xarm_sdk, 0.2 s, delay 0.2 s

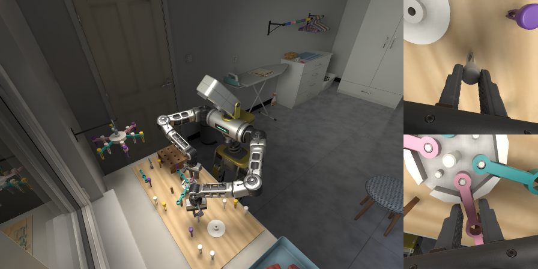R 322 -64 88, 0 0 -100, 39 -92 0, 23. L 490 167 91, 0 0 -100, 80 -60 0, 22. Base. Camera 855 687 1113, -52 -62 -59, -74 67 -6
right.set_servo_cartesian([321.6, -63.6, 88.2, -179.8, 0.0, 23.0])
right.set_gripper_position(175)
left.set_servo_cartesian([490.1, 167.1, 90.8, -179.9, -0.1, 53.0])
left.set_gripper_position(171)
base.move(0.0, 0.0, 0.0)

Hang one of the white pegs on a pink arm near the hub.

right.set_servo_cartesian([322.9, -65.9, 100.2, -179.8, 0.1, 22.5])
left.set_servo_cartesian([490.1, 167.1, 101.3, -179.9, -0.1, 52.5])
left.set_gripper_position(109)
